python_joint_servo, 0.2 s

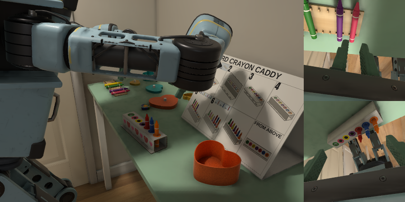R joints 101 40 -79 89 109 -101 -104, 459 -195 193, -42 20 -88, -42 -91 -1, 110. L joints 87 45 -74 90 87 -101 32, 464 279 91, -32 -2 -95, -19 -98 8, 22. Torso joints 448. Base. Camera -2 -818 500, 46 78 -42, 86 -52 -2
right.servo_j([1.767, 0.703, -1.383, 1.558, 1.905, -1.764, -1.815])
right.gripper.move(0.110)
left.servo_j([1.521, 0.791, -1.287, 1.570, 1.511, -1.768, 0.560])
left.gripper.move(0.022)
torso.move(0.448)
base.move(0.000, 0.000, 0.000)

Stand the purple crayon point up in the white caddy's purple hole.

left.servo_j([1.505, 0.746, -1.322, 1.418, 1.487, -1.803, 0.527])
